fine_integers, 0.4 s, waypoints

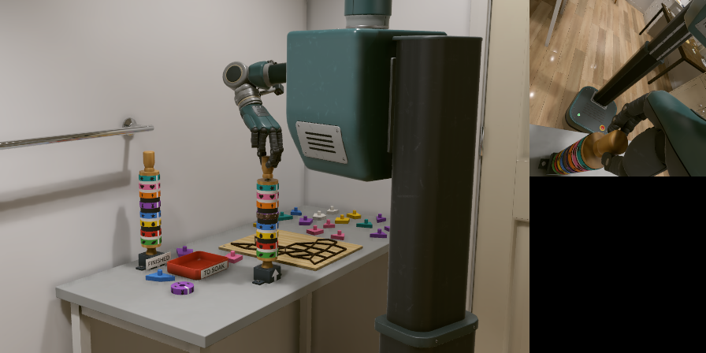R 556 -180 300, 0 0 -100, -100 7 0, 22, tips 16 26 124, 24 64 126, 6 63 125, -10 43 56, -22 42 51. Base. Camera -722 771 557, 79 -58 -18, -59 -81 0
55564,-18007,30016,21394,-22981,-61,2206,1589,2649,12435,2353,6379,12592,573,6329,12492,-1037,4302,5579,-2187,4164,5087,0,0,0

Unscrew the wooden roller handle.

55619,-18092,30095,26901,-16070,-38,764,1656,4372,12053,2230,5415,12310,585,5825,12312,-1060,4334,5559,-2145,4160,5082,9,-61,5
